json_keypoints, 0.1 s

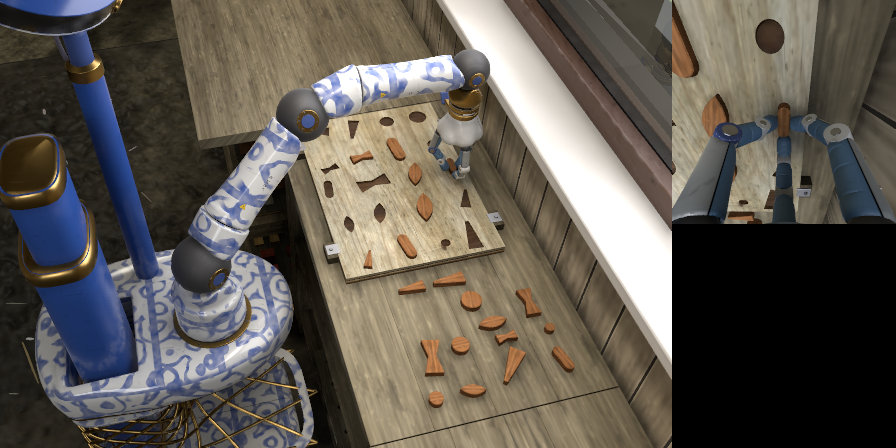R 611 129 833, -1 1 -100, 86 -51 -1, 17, tips 0 -16 147, 13 8 147, -16 9 147. Base. Camera 90 -921 1943, 16 64 -75, 97 -25 0
{"arm": {"points": [611.6, 128.7, 953.0, 594.5, 138.9, 833.2, 626.8, 120.0, 832.8], "thumb": [0.0, -16.1, 147.0], "index": [13.0, 8.4, 146.7], "middle": [-16.1, 9.4, 146.5]}, "base": [0.0, 0.0, 0.000]}

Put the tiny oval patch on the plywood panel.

{"arm": {"points": [611.7, 128.9, 954.7, 591.5, 140.8, 834.9, 630.0, 118.3, 834.5], "thumb": [0.0, -21.2, 147.0], "index": [18.0, 10.4, 146.7], "middle": [-20.1, 11.4, 146.5]}, "base": [0.2, 0.0, 0.000]}
